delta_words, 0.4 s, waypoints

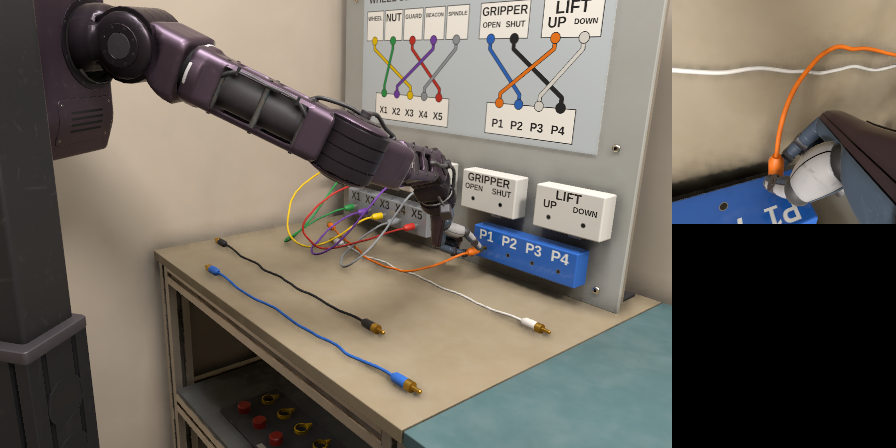R 261 348 1047, 87 47 14, -48 76 44, 3, tips 15 29 104, 13 50 105, 5 38 52, -9 36 47, -18 35 43. Base. Camera 408, 0 28 96, 100 -1 0

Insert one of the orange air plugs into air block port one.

R right 5 away 4 tipaway 0 close 3t500515495i503483493m500500500r501499501l500500500 B500500500
